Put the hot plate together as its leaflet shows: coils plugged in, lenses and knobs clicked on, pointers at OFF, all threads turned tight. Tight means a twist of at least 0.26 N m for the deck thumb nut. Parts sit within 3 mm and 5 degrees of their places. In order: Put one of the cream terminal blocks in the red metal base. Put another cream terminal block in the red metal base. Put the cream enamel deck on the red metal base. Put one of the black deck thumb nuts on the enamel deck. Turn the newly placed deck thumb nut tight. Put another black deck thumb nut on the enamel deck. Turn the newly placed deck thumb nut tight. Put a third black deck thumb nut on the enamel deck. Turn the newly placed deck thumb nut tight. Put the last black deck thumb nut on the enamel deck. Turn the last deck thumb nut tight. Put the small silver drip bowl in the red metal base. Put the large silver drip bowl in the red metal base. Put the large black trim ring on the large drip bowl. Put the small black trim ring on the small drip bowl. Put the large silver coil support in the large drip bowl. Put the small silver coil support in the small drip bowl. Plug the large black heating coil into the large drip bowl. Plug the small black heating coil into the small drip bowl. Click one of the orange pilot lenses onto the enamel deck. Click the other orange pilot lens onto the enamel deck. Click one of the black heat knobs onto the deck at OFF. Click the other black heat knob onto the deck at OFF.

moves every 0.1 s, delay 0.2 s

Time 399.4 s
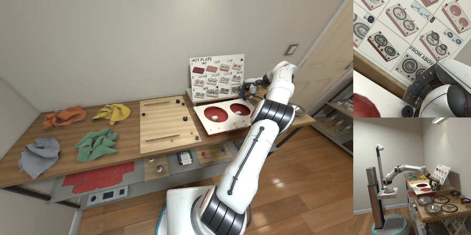C545 R626632435501600499478501598027t520541677i534589678m509590678r486557594l470556584e576564319 E495545

R530498501
R534500507m499494498
R515500511i500499500
R495500511m500499500
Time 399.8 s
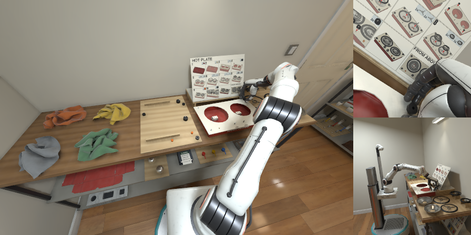C545 R632632433500600500478501598027t522543677i534593679m509591678r486557594l470556584e582571321 E495545

R475499504
R469498494
R476498485
R493499483t503504499
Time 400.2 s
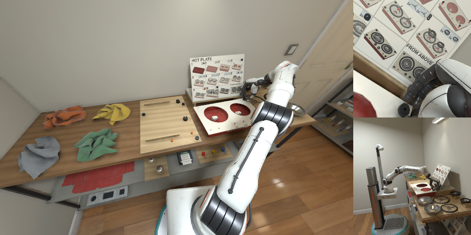C545 R630632436501600499478501598027t518541677i534590678m509589678r486557594l470556584e580571322 E495545

R517499491t500501500
R534499502m500499499
R532501508m499495498
R511500512m500497499
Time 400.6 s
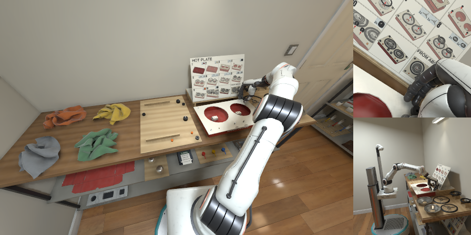C545 R629632432501600500478500598027t522544677i534589678m509594679r486557594l470556584e580568320 E495545

R490499510i499496499m500499500
R473498502
R470498492
R478498484t504503499
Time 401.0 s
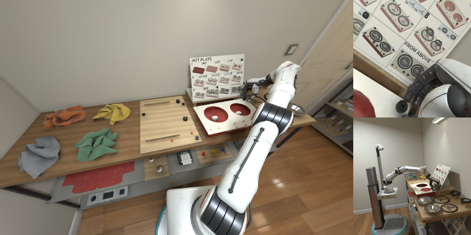C545 R632632436500600499478501598025t521543677i534590678m509589678r486557594l470556584e582574323 E495545

R497499484t503503499
R521499494t501500500
R536499504
R529501508
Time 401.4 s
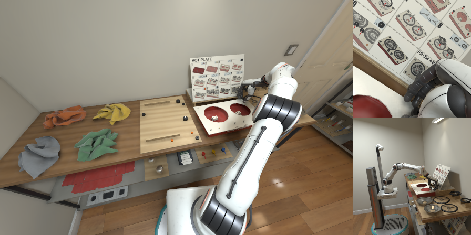C545 R626632432501600500478500598026t522544676i534589678m510594679r486557594l470556584e577564318 E495545

R508500512
R486499509i499496499
R471499500i500499500
R472498489
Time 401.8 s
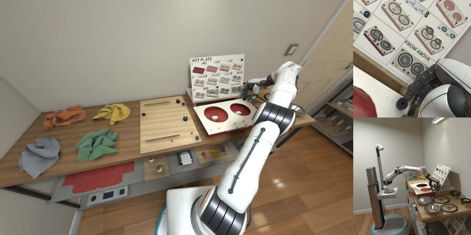C545 R634632436500600499478501598025t522543677i534590678m509589678r486557594l470556584e583575323 E495545

R481498483t503504499
R502498486
R524498496t500501500
R537500505
